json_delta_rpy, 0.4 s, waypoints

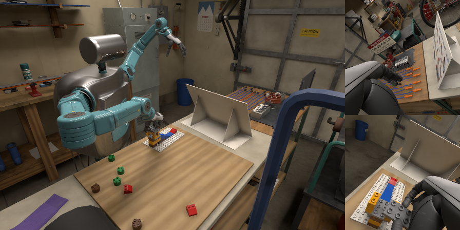R 357 -85 144, -21 14 -97, 58 82 -1, 16, tips 18 25 107, 18 66 108, 6 45 63. L 347 478 407, 0 0 -100, -100 0 0, 96, tips 15 12 123, 21 -106 124, 4 -106 125. Base. Camera 638 -896 657, -20 87 -45, 97 22 1

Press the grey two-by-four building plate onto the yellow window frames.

{"right": {"position": {"x": -20.0, "y": 41.0, "z": -7.1}, "rotation": {"roll": 0.0, "pitch": -0.2, "yaw": 7.7}, "grip": 0.01, "thumb": {"thumb_x": 0.4, "thumb_y": 12.8, "thumb_z": -5.9}, "index": {"index_x": 1.9, "index_y": -13.1, "index_z": -5.9}, "middle": {"middle_x": 0.0, "middle_y": 0.1, "middle_z": 0.0}}, "left": {"position": {"x": 0.2, "y": 0.2, "z": 0.0}}}
